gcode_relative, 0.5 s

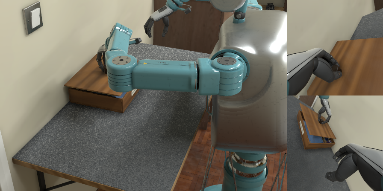R 515 -332 161, 10 0 -100, 82 57 8, 50, tips 15 14 124, 22 79 125, 4 79 126. L 609 -5 120, 3 -2 -100, -89 45 -4, 13, tips 16 -32 124, 22 -59 125, 4 -60 125. Base. Camera -25 1221 845, 31 -79 -53, -93 -37 1

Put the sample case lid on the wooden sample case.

T1 G91 G1 X0.0 Y0.0 Z0.0 A0.0 B0.0 C0.0 S49.7
T2 G91 G1 X5.3 Y-27.1 Z-15.2 A0.0 B0.0 C0.0 S0.0
